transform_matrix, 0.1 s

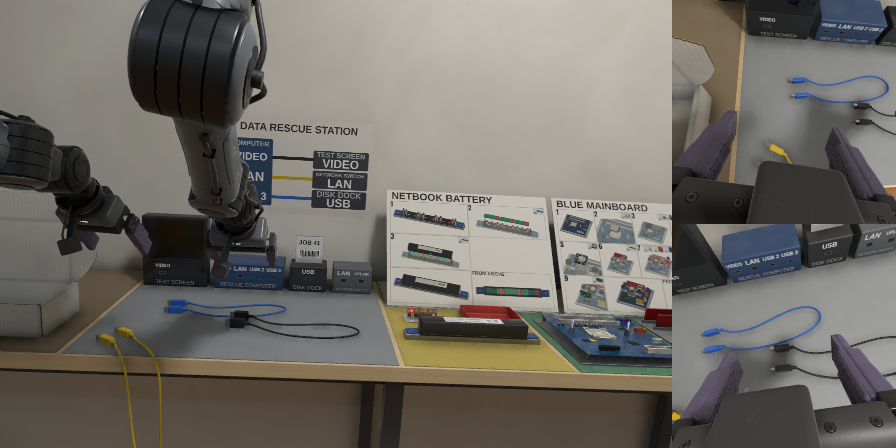R 383 -169 154, 74 0 -67, 0 -100 0, 94. L 342 58 184, 70 -11 -71, -16 -99 0, 94. Base. Camera -530 -306 411, 98 -4 -19, -3 -100 5
right matrix: 0.668 -0.001 0.744 0.383 0.001 -1.000 -0.003 -0.169 0.744 0.003 -0.668 0.154; gripper: 0.094
left matrix: 0.698 -0.158 0.699 0.342 -0.113 -0.987 -0.110 0.058 0.708 -0.002 -0.707 0.184; gripper: 0.094
base: 0.000 0.000 0.000

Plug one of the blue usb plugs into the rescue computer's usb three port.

right matrix: 0.667 -0.001 0.745 0.384 0.001 -1.000 -0.003 -0.170 0.745 0.003 -0.667 0.154
left matrix: 0.698 -0.158 0.699 0.342 -0.113 -0.987 -0.111 0.058 0.708 -0.002 -0.707 0.184
base: 0.014 -0.010 0.000
